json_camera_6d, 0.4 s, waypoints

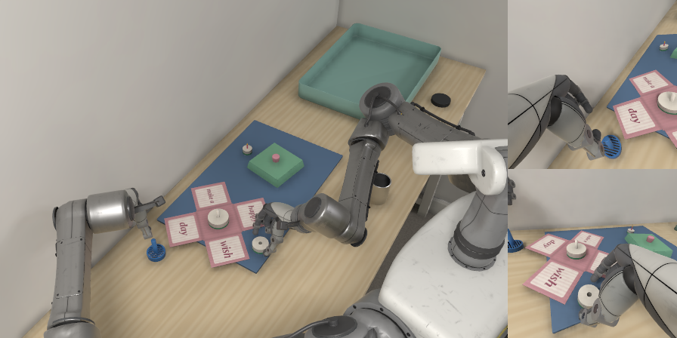R 17 174 1256, -41 74 54, -33 -67 66, 34, tips 13 14 134, 16 82 135, 7 47 80, -11 44 71. L -254 127 1203, 23 61 76, 41 65 -64, 19, tips 16 -26 122, 17 -75 123, 7 -47 81, -11 -43 72. Base. Camera 1850, -1 -70 -71
{"right": {"position": [0.017, 0.174, 1.256], "rotation": [-0.849, -0.096, -0.519, -0.331, -0.670, 0.664], "gripper": 0.034, "thumb": [0.013, 0.014, 0.134], "index": [0.016, 0.082, 0.135], "middle": [0.007, 0.047, 0.080], "ring": [-0.011, 0.044, 0.071]}, "left": {"position": [-0.254, 0.127, 1.203], "rotation": [0.881, -0.463, 0.099, 0.412, 0.647, -0.641], "gripper": 0.019, "thumb": [0.016, -0.026, 0.122], "index": [0.017, -0.075, 0.123], "middle": [0.007, -0.047, 0.081], "ring": [-0.011, -0.043, 0.072]}, "base": [0.000, 0.000, 0.000]}

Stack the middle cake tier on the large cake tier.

{"right": {"position": [0.017, 0.180, 1.262], "rotation": [-0.848, -0.097, -0.521, -0.331, -0.670, 0.664], "gripper": 0.028, "thumb": [0.014, 0.018, 0.134], "index": [0.016, 0.075, 0.135], "middle": [0.007, 0.047, 0.080], "ring": [-0.011, 0.044, 0.070]}, "left": {"position": [-0.254, 0.127, 1.203], "rotation": [0.881, -0.462, 0.100, 0.412, 0.647, -0.642], "gripper": 0.019, "thumb": [0.015, -0.026, 0.122], "index": [0.017, -0.075, 0.123], "middle": [0.007, -0.047, 0.081], "ring": [-0.011, -0.043, 0.072]}, "base": [0.000, 0.000, 0.000]}
